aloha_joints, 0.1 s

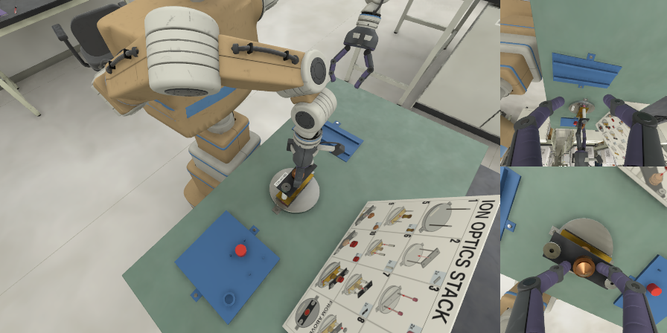R joints 128 3 -129 92 -52 33 -114, 420 -121 112, 1 -1 -100, 38 -93 1, 39, tips 0 -28 146, 0 27 147. L joints 126 56 -112 113 -58 30 -15, 388 232 171, 7 -50 -86, 99 15 0, 60, tips 0 39 146, 0 -38 146. Torso joints 424. Base. Camera 518 -442 663, -34 41 -85, 81 58 -5
[2.195, 0.982, -1.955, 1.978, -1.010, 0.522, -0.254, 0.48, 0.000, 0.039, 0.146, 0.000, -0.038, 0.146, 2.234, 0.052, -2.251, 1.606, -0.914, 0.584, -1.990, 0.31, 0.000, -0.028, 0.146, 0.000, 0.027, 0.147, 0.424, 0.000, 0.000, 0.000]

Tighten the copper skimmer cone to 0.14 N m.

[2.194, 0.982, -1.956, 1.978, -1.009, 0.521, -0.254, 0.48, 0.000, 0.039, 0.146, 0.000, -0.037, 0.146, 2.258, 0.037, -2.296, 1.616, -0.853, 0.601, -2.489, 0.23, 0.000, -0.022, 0.146, 0.000, 0.022, 0.147, 0.425, 0.000, 0.000, 0.000]
